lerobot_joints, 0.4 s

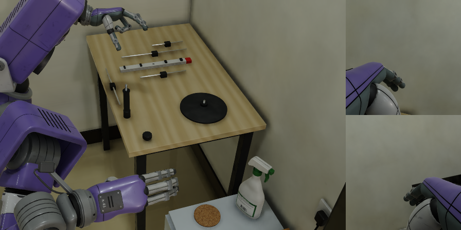R joints -7 37 117 136 110 -78 46, 244 -421 366, 72 42 -55, 67 -63 40, 96, tips 15 -12 123, 21 106 124, 4 106 125, -13 107 122. L joints 81 47 -11 133 60 -72 73, 522 118 341, 31 -76 -57, -93 -14 -33, 95, tips 15 9 124, 24 -99 126, 6 -103 125, -10 -41 66. Torso joints 270. Base. Camera -41 -887 997, 45 61 -65, 83 -56 5
{"right_j1.pos": -6.6, "right_j2.pos": 37.1, "right_j3.pos": 117.4, "right_j4.pos": 135.7, "right_j5.pos": 109.8, "right_j6.pos": -77.7, "right_j7.pos": 45.9, "right_grip.pos": 100, "right_thumb_x.pos": 14.9, "right_thumb_y.pos": -12.0, "right_thumb_z.pos": 123.1, "right_index_x.pos": 21.1, "right_index_y.pos": 105.6, "right_index_z.pos": 124.2, "right_middle_x.pos": 3.9, "right_middle_y.pos": 106.3, "right_middle_z.pos": 125.3, "right_ring_x.pos": -12.5, "right_ring_y.pos": 106.7, "right_ring_z.pos": 121.6, "left_j1.pos": 81.2, "left_j2.pos": 47.2, "left_j3.pos": -10.9, "left_j4.pos": 132.7, "left_j5.pos": 60.0, "left_j6.pos": -71.7, "left_j7.pos": 73.5, "left_grip.pos": 99, "left_thumb_x.pos": 15.1, "left_thumb_y.pos": 8.9, "left_thumb_z.pos": 124.0, "left_index_x.pos": 23.8, "left_index_y.pos": -98.8, "left_index_z.pos": 125.5, "left_middle_x.pos": 5.8, "left_middle_y.pos": -102.7, "left_middle_z.pos": 125.3, "left_ring_x.pos": -9.9, "left_ring_y.pos": -40.6, "left_ring_z.pos": 66.2, "t1.pos": 270.1, "forward.pos": 0.0, "left.pos": 0.0, "turn_left.pos": 0.0}

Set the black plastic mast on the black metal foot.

{"right_j1.pos": -6.6, "right_j2.pos": 37.1, "right_j3.pos": 117.4, "right_j4.pos": 135.7, "right_j5.pos": 109.8, "right_j6.pos": -77.7, "right_j7.pos": 46.0, "right_grip.pos": 100, "right_thumb_x.pos": 14.9, "right_thumb_y.pos": -12.0, "right_thumb_z.pos": 123.1, "right_index_x.pos": 21.1, "right_index_y.pos": 105.6, "right_index_z.pos": 124.3, "right_middle_x.pos": 3.9, "right_middle_y.pos": 106.3, "right_middle_z.pos": 125.3, "right_ring_x.pos": -12.6, "right_ring_y.pos": 106.7, "right_ring_z.pos": 121.6, "left_j1.pos": 86.2, "left_j2.pos": 50.6, "left_j3.pos": -17.8, "left_j4.pos": 132.2, "left_j5.pos": 62.2, "left_j6.pos": -81.4, "left_j7.pos": 69.9, "left_grip.pos": 59, "left_thumb_x.pos": 15.2, "left_thumb_y.pos": -12.8, "left_thumb_z.pos": 124.3, "left_index_x.pos": 23.8, "left_index_y.pos": -79.2, "left_index_z.pos": 125.7, "left_middle_x.pos": 5.8, "left_middle_y.pos": -82.3, "left_middle_z.pos": 125.3, "left_ring_x.pos": -9.9, "left_ring_y.pos": -40.6, "left_ring_z.pos": 66.1, "t1.pos": 270.2, "forward.pos": 0.1, "left.pos": 0.0, "turn_left.pos": 0.0}
